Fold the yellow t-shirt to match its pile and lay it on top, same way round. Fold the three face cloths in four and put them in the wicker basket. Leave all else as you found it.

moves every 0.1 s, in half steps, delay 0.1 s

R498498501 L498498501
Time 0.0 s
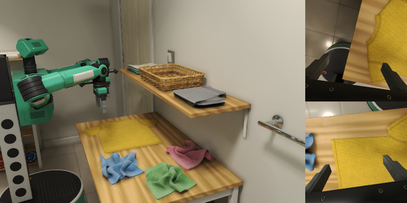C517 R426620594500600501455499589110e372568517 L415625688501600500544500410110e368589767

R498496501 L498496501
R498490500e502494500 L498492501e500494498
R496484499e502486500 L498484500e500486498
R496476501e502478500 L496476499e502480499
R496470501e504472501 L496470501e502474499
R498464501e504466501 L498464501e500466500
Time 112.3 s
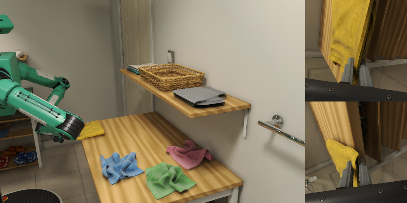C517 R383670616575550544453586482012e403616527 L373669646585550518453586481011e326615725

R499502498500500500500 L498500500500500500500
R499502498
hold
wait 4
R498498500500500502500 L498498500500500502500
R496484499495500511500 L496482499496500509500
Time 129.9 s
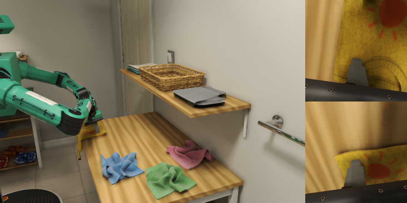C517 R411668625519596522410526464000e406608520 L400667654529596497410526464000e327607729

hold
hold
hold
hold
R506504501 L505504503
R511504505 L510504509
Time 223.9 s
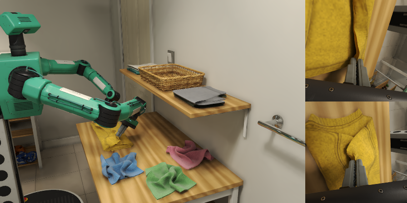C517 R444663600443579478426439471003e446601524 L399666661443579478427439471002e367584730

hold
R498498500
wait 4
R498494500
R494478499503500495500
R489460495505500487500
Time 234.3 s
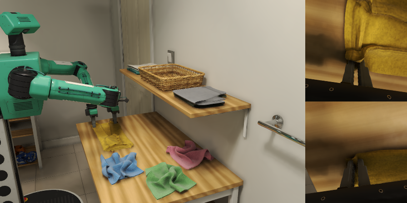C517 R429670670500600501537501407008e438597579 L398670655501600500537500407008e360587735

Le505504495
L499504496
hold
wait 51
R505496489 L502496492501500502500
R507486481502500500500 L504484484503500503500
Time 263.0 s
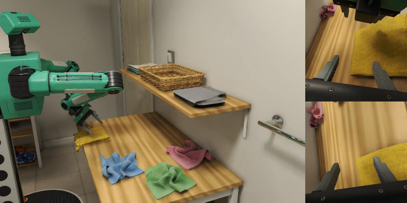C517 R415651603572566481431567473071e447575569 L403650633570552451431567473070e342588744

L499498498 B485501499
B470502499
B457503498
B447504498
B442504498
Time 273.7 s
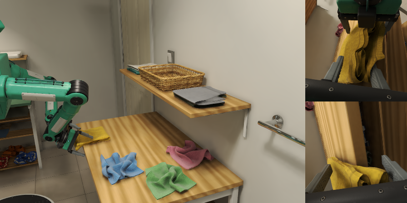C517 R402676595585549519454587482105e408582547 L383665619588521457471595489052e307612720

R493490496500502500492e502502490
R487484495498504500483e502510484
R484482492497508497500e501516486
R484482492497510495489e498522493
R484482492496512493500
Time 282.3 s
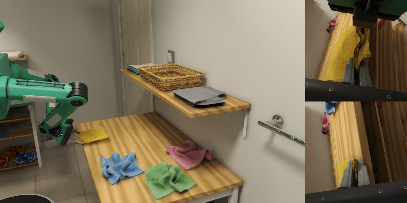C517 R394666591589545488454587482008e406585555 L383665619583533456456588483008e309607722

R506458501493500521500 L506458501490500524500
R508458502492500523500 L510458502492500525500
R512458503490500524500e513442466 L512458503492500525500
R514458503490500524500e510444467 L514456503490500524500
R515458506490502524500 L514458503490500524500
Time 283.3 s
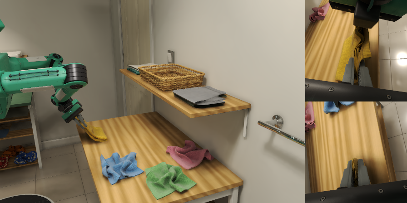C517 R401644594563575478423556469008e411559537 L390644621563557447423556469008e320569725

R525458508492498525500 L525458508492498525500
R527458507492498525500 L525458506490498524500
R525458506490498524500 L523458506490498524500
R525460506490496522500e495474488 L519458505490496522500
R527460507491492520500e496478491 L516458502491492520500
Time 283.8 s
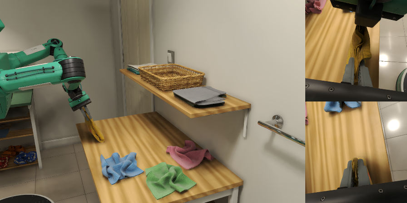C517 R408634596545585472413534464008e411551530 L397633624550565443413534463008e326542717

R527460507489486518500e496480491 L515460500491486518500
R531458508490482516500 L515460498492484516500
R532462506490482514500 L513464497490482516500
R534460504490482514500 L514460493490482516500
R530462503490482514500 L513462491490482516500
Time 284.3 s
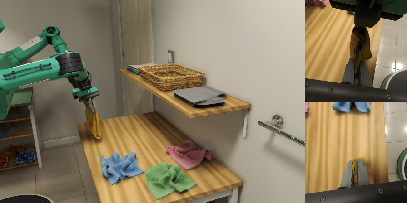C517 R416623598534588468415515450008e409545527 L401623624546568443415516450008e328523705

R529464501492480515500 L511464488492482515500
R525466500492480515500 L509468488492480515500
R523468498494478509500 L508470485494478509500
R521470499497476503500 L508470485497476503500
R521472499498474500500 L506472483498474501500
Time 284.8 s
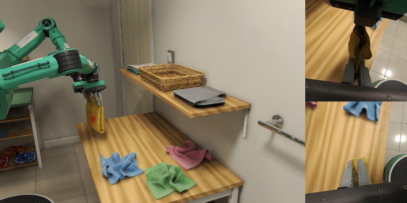C517 R424614599529590467424501435008e409542526 L405614621547570446424501435008e328512696

R521472497498474500500 L503472478500474500500
R519474497500474500500 L502474476500474500500
R517474496500474500500e497486481 L502474474500474500500
R518474494500474500500e497486481 L503476472500474500500
R518476494500474500500e497490479 L501476469500474500500e522508485
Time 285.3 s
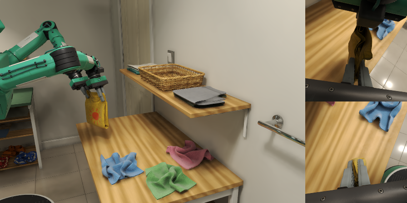C517 R430608598536590474442500419008e408539520 L406607616558570458442500419008e328516700

R516478494500474500500 L500478467500474500500e525502475
R516478492500474498500 L500476465500474498500e525498467
R515476491500474498500 L502478466500474498500e526494461
R512476493500474500500 L502478466500474500500e528488455
R512478493500474500500 L504478468500474500500e527486451
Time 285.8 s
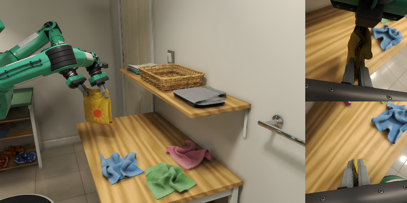C517 R435602597541590484463500407008e407536513 L407601607567569474463500407008e334516693

R510480492500474500500 L504478468500474500500e526484447
R511480490500474500500 L504480468500474500500e524486444
R511478490500474500500 L506480467500474500500e523486440
R509480490500474500500 L509480465500474500500
R509480490500474500500 L509480465500474500500
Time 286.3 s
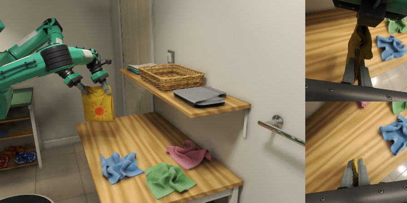C517 R438597594543590494486500401008e405535505 L409596598571570490486500401008e340511679

R508480492500474500500 L507480465500474500500
R509480490500474500500 L507480463500474498500
R507480489500474498500 L510482461500474498500e518494428
R505482489500474498500 L510482459500474500500e516496428
R505482489500472500500 L510482459500474500500e515500430
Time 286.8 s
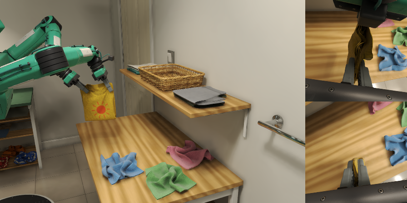C517 R441592591544590505510500401008e403536496 L412591588572569508510500401008e345508661

R505484489500474500500 L509484463500476500500e514504435
R503490495 L506490477500484500500
R498496500500496500500 L500494494
hold
hold
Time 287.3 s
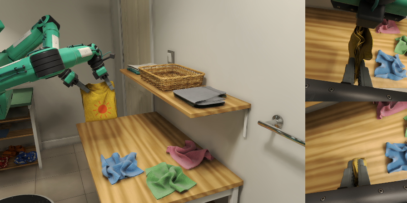C517 R443589589542590512527500404008e402537491 L414589580569570520527501404008e347508648

hold
hold
hold
R496496501 L495498503
hold
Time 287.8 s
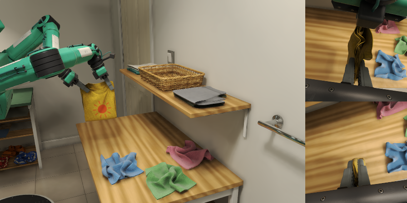C517 R443589589542590512526500404008e402537491 L414588580569569519526501404008e347508648

L495498503
hold
hold
hold
hold
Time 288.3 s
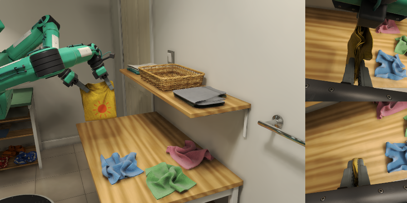C517 R443589589542590512526500404008e402537491 L414589581569569519526501404008e347508648

hold
hold
hold
hold
hold
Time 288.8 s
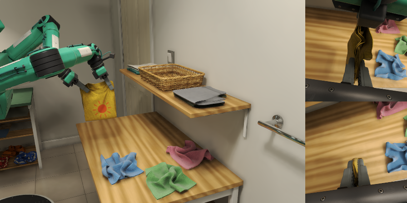C517 R443589589542590512526500404008e402537491 L414589581569569519526501404008e347508648

R498492501e501492502 L496492501e502496499
R498482501e501484502 L496482501e502488499
R496472501e501476502 L498472501e502478499
R496464501e501470502 L498466501e502472500
R498456501e501464502 L498458501e502466500
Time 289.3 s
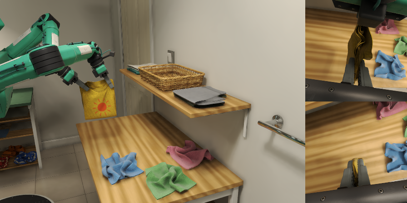C517 R443586589542590512526500404008e401534491 L414585581569569519526501404008e347505648

R498450501e501460502 L496450501e501462502
R498446501e500456502 L496444501e500458502
R496452501e501458502 L498452501e502460500
R496454501e501460502 L498454501e502460500
R498458501e501462502 L498458501e504462499
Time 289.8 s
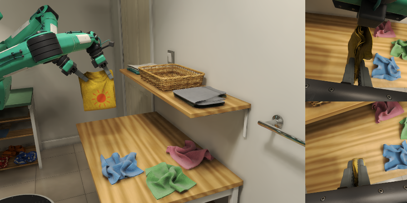C517 R443574589542590512526500404008e401523491 L414573581569569519526501404008e346494648

R498458501e501462502 L496458501e504462499
R496456501e501460502 L496458501e504462499
R496454501e501458502 L496454501e502460500
R498456501e501460502 L498456501e502462500
R498458501e501462502 L498458501e504464501
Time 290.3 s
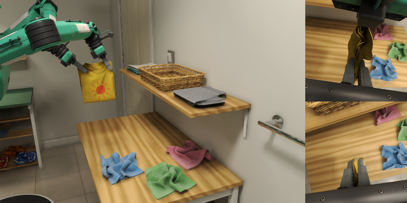C517 R443562589542590512526500404008e401511491 L414562581569569519526501404008e346482648

R498456501e501460502 L498456501e504462501
R496454501e501460502 L496454501e502460500
R496454501e501460502 L496456501e502460500
R496456501e501462502 L496458501e504462499
R498456501e501460502 L498456501e504462499
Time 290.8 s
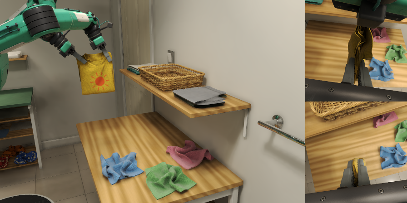C517 R443551589542590512526500404008e401500491 L414551581569570519526501404008e346471648

R498454501e501460502 L498454501e502460500
R498454501e501460502 L498454501e502460500
R496454501e501460502 L496454501e502460500
R496456501e501460502 L496456501e504462501
R496454501e501458502 L495456503e504462501
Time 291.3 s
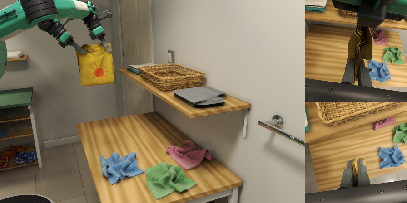C517 R443540589542590512526500404008e401489490 L414539581569570519526501404008e346460648

R496456501e501460502 L497456503e502462500
R498460501e501462502 L498460501e502464499
R498460501e501464502 L496458501e504464499
R496454501e503460503 L496456501e504462501
R496456501e501460502 L496456501e504460501
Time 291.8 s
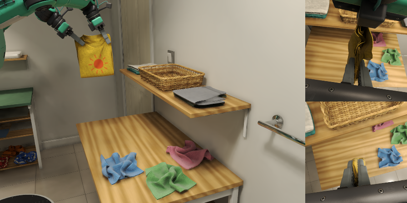C517 R443529589542590512526500404008e401477490 L414528581569569519526501404008e346449648

R495462503e503462503 L496464501e505464497
R496472501e503470503 L496472501e507472498
R498482501e503482503 L498482501e504484499
R498492501
hold
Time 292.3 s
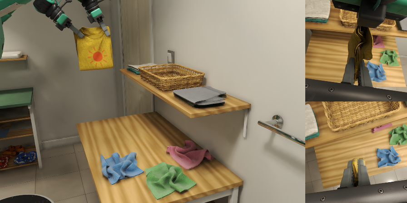C517 R443521589542590512526500404008e401468490 L414520581569569519526501404008e347439648

hold
L495494503
hold
hold
B501501501
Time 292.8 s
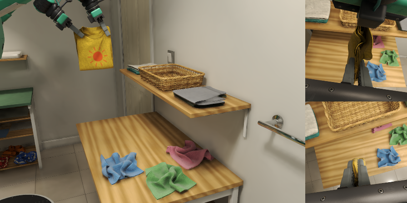C517 R443521589542590512526500404008e401468490 L414520581569569519526501404008e347439648

B507504504
B517508509
B527513514
B535518519
B542523523
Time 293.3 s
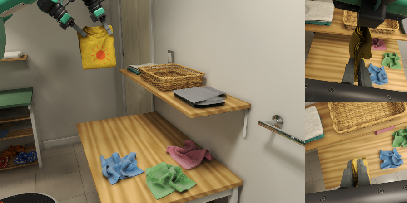C517 R446520597542590513529501404008e408468499 L417519588569569521529501404008e350439655

B547525526
B549526527
B549526528
B548526527
B544523524
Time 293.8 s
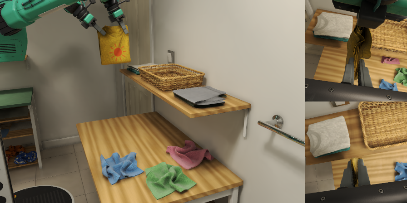C517 R462521637541590517538500407008e432468534 L434520625566570527538501407008e359439684

B538520521
B531517518
B522512513
B513506507
hold
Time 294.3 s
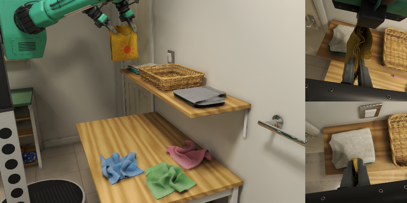C517 R471521667539590519544500410008e449468561 L444520654564570532544500410008e365439706

hold
R497496495500498500500
hold
hold
hold
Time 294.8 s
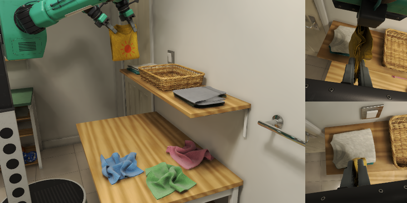C517 R471520666539590520545500411008e450468563 L444520653564569533545501411008e365439707

hold
hold
hold
L496498499
hold
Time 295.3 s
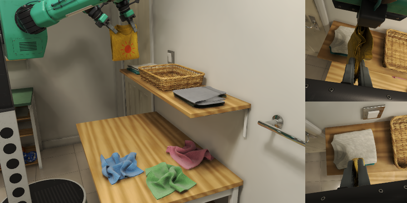C517 R471520668539590520545500411008e450468563 L444520654564569533545501411008e365439707

R497500505
hold
hold
hold
hold
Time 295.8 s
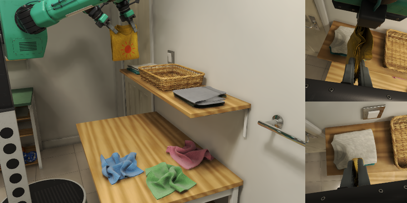C517 R471521668539590520545500411008e450468563 L445520655564570532545501411008e365439707

hold
hold
hold
hold
hold
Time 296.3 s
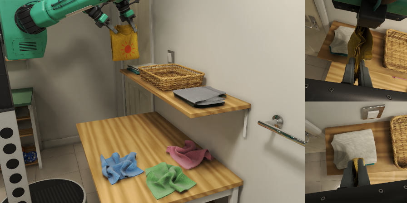C517 R471521668539590520545500411008e450468563 L444520654564569533545501411008e365439707

R520494495 L517494496
R544492490 L541492492
R557494487500502500500 L554494489
R557496487 L556498489
R554496489 L554496491499502498500
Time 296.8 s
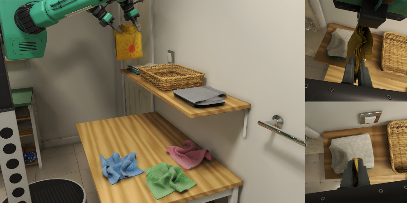C517 R479520666539590520545500411008e450470562 L452519653564570533545501411008e368442705

R552494490500500498500 L551496492e522524479
R550496490 L549496492e521526472
R552498488 L552498488e526534471
R557502485 L555502487e528540470
R557506485500502498500 L557506487e532552477
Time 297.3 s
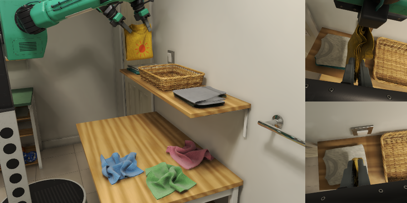C517 R494520663539590520544500410008e450472561 L467519650565569532544500410008e374449699

R550510490 L551510492e532562487
R545512495 L544514497e530562489
R535526500 L533528500e528568495
R524538502 L524538502e526566496
R512526501 L512528501e516542494
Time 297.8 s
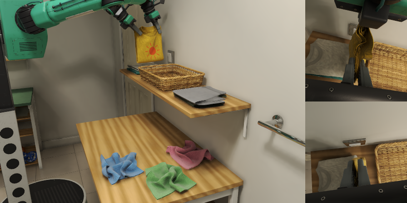C517 R508524661540590519543500410008e452475562 L481523648564570532544500410008e381463695

R502508500 L502508500e505516495
hold
hold
hold
hold
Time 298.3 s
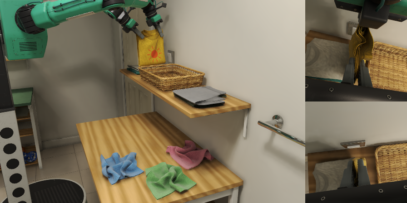C517 R510528661540590519543500410008e452477563 L483527648565569532544500410008e383468695

R497500503 L497498503
R497498505 L497498505
hold
hold
hold
